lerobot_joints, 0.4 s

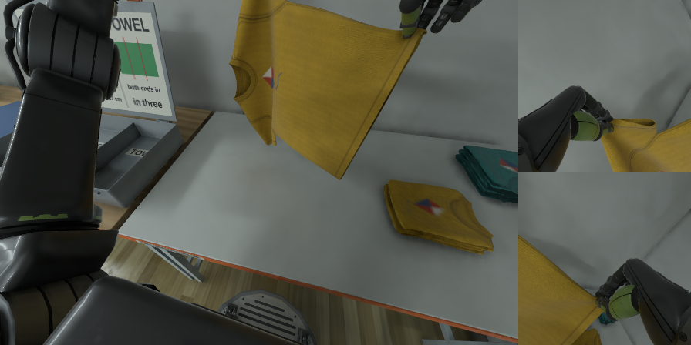R joints 156 15 -111 98 -97 98 -84, 462 -102 426, 46 -28 -84, 72 -44 54, 0, tips 16 38 123, 21 47 125, 6 47 125, -12 47 122, -27 49 110. L joints 117 25 -53 53 80 -73 0, 619 153 515, 46 -28 -84, -72 43 -54, 0, tips 15 -39 126, 22 -52 126, 6 -49 127, -12 -47 122, -27 -49 110. Torso joints 292. Base. Camera 99 22 460, 65 18 -73, 27 -96 0
{"right_j1.pos": 156.1, "right_j2.pos": 15.3, "right_j3.pos": -110.7, "right_j4.pos": 98.3, "right_j5.pos": -96.7, "right_j6.pos": 98.4, "right_j7.pos": -83.9, "right_grip.pos": 0, "right_thumb_x.pos": 15.7, "right_thumb_y.pos": 37.9, "right_thumb_z.pos": 122.8, "right_index_x.pos": 20.9, "right_index_y.pos": 47.3, "right_index_z.pos": 124.6, "right_middle_x.pos": 5.7, "right_middle_y.pos": 46.8, "right_middle_z.pos": 125.5, "right_ring_x.pos": -12.5, "right_ring_y.pos": 47.2, "right_ring_z.pos": 122.0, "right_little_x.pos": -27.2, "right_little_y.pos": 49.2, "right_little_z.pos": 109.6, "left_j1.pos": 116.7, "left_j2.pos": 25.4, "left_j3.pos": -52.5, "left_j4.pos": 52.8, "left_j5.pos": 80.5, "left_j6.pos": -73.5, "left_j7.pos": 0.4, "left_grip.pos": 0, "left_thumb_x.pos": 15.2, "left_thumb_y.pos": -39.4, "left_thumb_z.pos": 125.6, "left_index_x.pos": 21.7, "left_index_y.pos": -52.3, "left_index_z.pos": 126.2, "left_middle_x.pos": 6.4, "left_middle_y.pos": -49.3, "left_middle_z.pos": 126.6, "left_ring_x.pos": -12.5, "left_ring_y.pos": -47.1, "left_ring_z.pos": 121.9, "left_little_x.pos": -27.2, "left_little_y.pos": -49.3, "left_little_z.pos": 109.6, "t1.pos": 291.9, "forward.pos": 0.0, "left.pos": 0.0, "turn_left.pos": 0.0}

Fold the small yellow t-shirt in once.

{"right_j1.pos": 156.1, "right_j2.pos": 15.4, "right_j3.pos": -110.7, "right_j4.pos": 98.3, "right_j5.pos": -96.7, "right_j6.pos": 98.4, "right_j7.pos": -83.9, "right_grip.pos": 0, "right_thumb_x.pos": 19.5, "right_thumb_y.pos": 65.7, "right_thumb_z.pos": 109.2, "right_index_x.pos": 18.8, "right_index_y.pos": 29.1, "right_index_z.pos": 115.6, "right_middle_x.pos": 5.0, "right_middle_y.pos": 38.3, "right_middle_z.pos": 120.0, "right_ring_x.pos": -12.5, "right_ring_y.pos": 48.0, "right_ring_z.pos": 122.0, "right_little_x.pos": -27.5, "right_little_y.pos": 49.6, "right_little_z.pos": 109.6, "left_j1.pos": 116.7, "left_j2.pos": 25.4, "left_j3.pos": -52.5, "left_j4.pos": 52.8, "left_j5.pos": 80.5, "left_j6.pos": -73.5, "left_j7.pos": 0.4, "left_grip.pos": 0, "left_thumb_x.pos": 20.0, "left_thumb_y.pos": -77.9, "left_thumb_z.pos": 106.0, "left_index_x.pos": 18.8, "left_index_y.pos": -31.4, "left_index_z.pos": 116.6, "left_middle_x.pos": 4.9, "left_middle_y.pos": -38.1, "left_middle_z.pos": 120.0, "left_ring_x.pos": -12.4, "left_ring_y.pos": -47.9, "left_ring_z.pos": 121.9, "left_little_x.pos": -27.1, "left_little_y.pos": -49.7, "left_little_z.pos": 109.5, "t1.pos": 291.9, "forward.pos": 0.0, "left.pos": -0.2, "turn_left.pos": 0.0}
